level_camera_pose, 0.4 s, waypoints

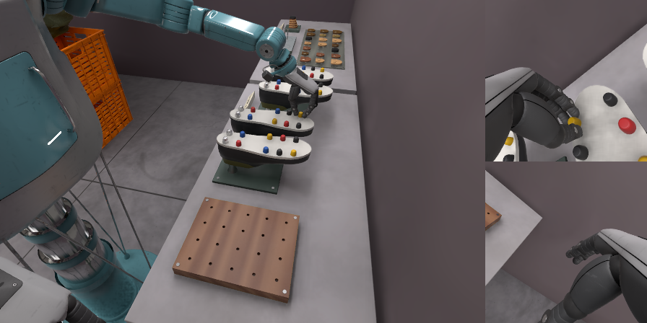R -200 346 96, 0 100 0, 94 0 -34, 96, tips 15 -12 123, 21 106 124, 4 106 125. L 174 465 722, 0 100 0, -99 0 15, 9, tips 15 -34 125, 24 -58 126, 7 -57 126. Base. Camera 586, -1 68 73, 100 1 0
R450587274500600500594500466096t500500500i500500500m500500500 L543616430500600500401500515009t500500500i500500500m500500500 B500500500

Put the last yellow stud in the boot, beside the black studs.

L543616430500600500401500515016t500504500i500497499m500497499
